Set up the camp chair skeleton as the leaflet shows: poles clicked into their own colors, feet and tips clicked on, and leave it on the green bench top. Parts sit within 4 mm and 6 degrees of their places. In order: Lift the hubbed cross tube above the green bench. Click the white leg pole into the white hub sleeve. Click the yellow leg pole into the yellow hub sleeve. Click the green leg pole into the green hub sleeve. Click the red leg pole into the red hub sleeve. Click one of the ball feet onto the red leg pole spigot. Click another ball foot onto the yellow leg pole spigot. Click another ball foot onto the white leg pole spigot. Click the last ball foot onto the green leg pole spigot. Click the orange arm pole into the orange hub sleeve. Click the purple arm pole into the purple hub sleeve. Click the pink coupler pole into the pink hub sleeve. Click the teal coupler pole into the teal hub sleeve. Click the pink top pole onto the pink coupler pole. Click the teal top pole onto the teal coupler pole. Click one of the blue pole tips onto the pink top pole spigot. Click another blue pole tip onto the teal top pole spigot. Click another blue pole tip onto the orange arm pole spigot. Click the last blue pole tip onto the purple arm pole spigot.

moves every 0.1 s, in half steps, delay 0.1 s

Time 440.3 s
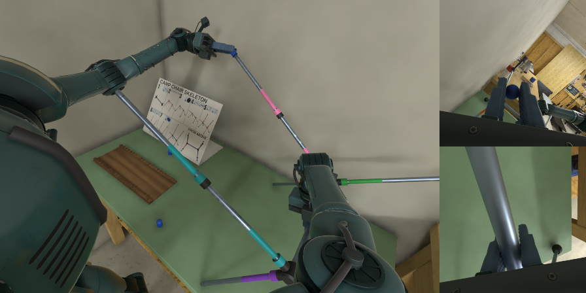C538 R574626323526594480576467443018e533555267 L516543438591499459463454419019e419563406

L509508495
hold
L506506496
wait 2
L510508494
L514512489
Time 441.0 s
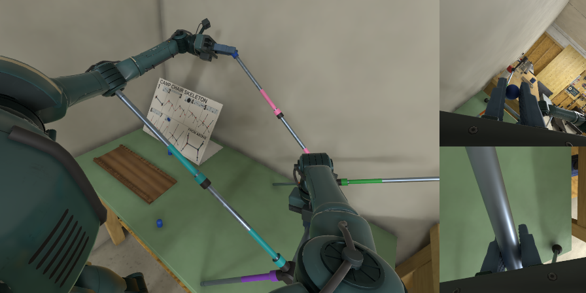C538 R574626323526594480576467443018e533555267 L517544438591499459463454419019e419563406

L518516486498500504500
L519520483497500507500
L523524480491496514500
L524526478487492518500
L519524483481488522500
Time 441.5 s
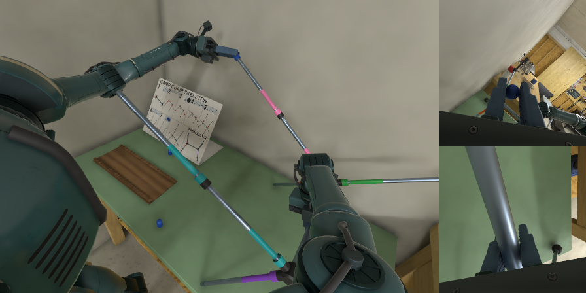C538 R574626322526594480575467443018e533555267 L519545436592500462467450420019e417564406

L518524484479486525500
L517524484483490523500
L518522482487494518500
L518522482
hold
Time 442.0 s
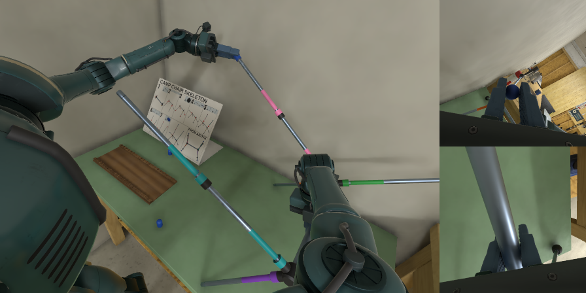C538 R575626322526594480575467443018e533555266 L519546436596509475486435425019e409562407

hold
L513518486
L509516491
L505512494
L502508496498502504516
hold
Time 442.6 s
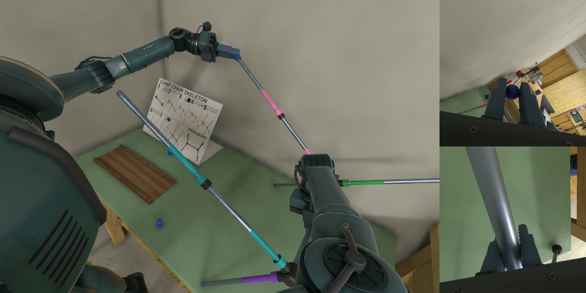C538 R575626322526594480575467443018e533555266 L519546436596510474487434426019e410562407

hold
hold
L498502504
L490500506
L478500509502500501507
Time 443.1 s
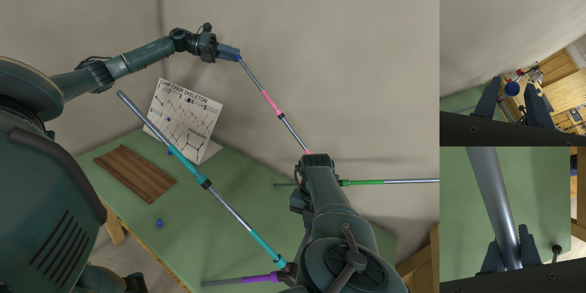C538 R575626322526594480575467443018e533555266 L519546435596511473487434426035e409562407

L462504511502502501500
L448514511504504502500
L450542503511506505500
L460572492517510510500
L467600480524516514500
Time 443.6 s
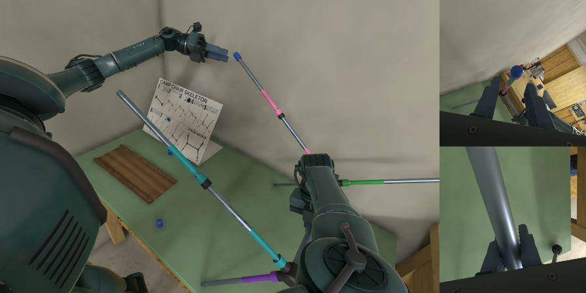C538 R575626322526594480575467443018e533555266 L509550437595514472486437424035e401561407

R495514502 L470618475528518516500
R495510502 L471628473530518516500
R496506503 L468628474529518518500
R500498500 L467630471529520518500
R506490496 L468628474530520516500
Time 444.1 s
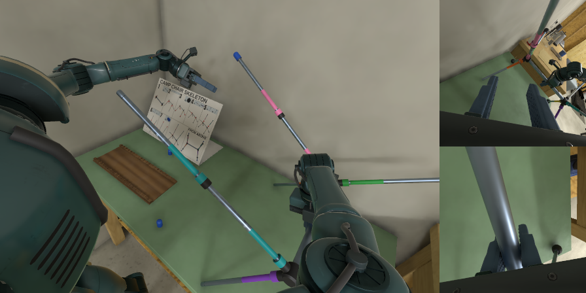C538 R575626322526594480575467443018e533554266 L499583430585537463480457412042e392565404

R517482493500500500500 L468628474532520517500
R524476487 L466626473532518517500e490502498
R526478488 L464626474531518519500e491504496
R523484489503500499500 L465624475529518518500
R523490489 L467622476528518516500
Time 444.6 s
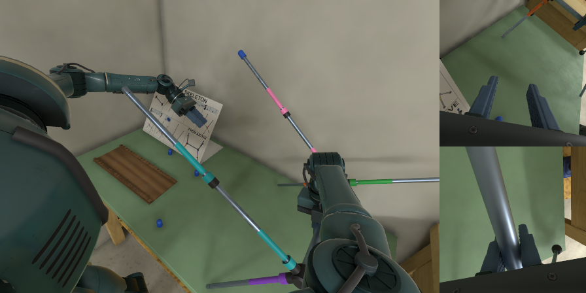C538 R579623320526594479576467443018e534553265 L491613423573557462470477407042e389566403

R524496487 L467616476528518516500
R521506488501502498500 L466614477528516516500
R514514493 L468612478528516516500
R508516497 L475588484521512512500
R502516501 L485556490514508509500
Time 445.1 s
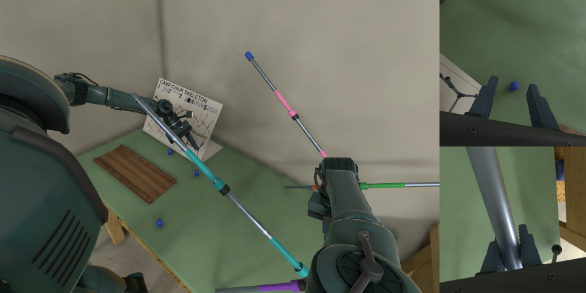C538 R585624317527594480575466443018e535554264 L482645417558575469457495410042e390572402

R500514500 L491528496507504503500
R499512502 L496508498
R498516499
R498518499
R498520499
